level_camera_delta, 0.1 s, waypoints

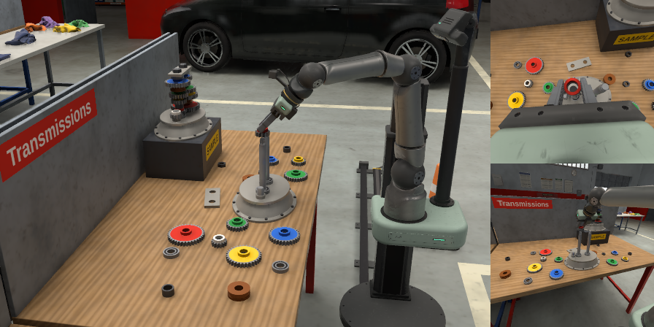R 45 577 1653, -66 74 13, 19 0 98, 31. Camera 863, -1 39 92, 100 2 0

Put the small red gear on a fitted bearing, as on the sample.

R500507500500500500469
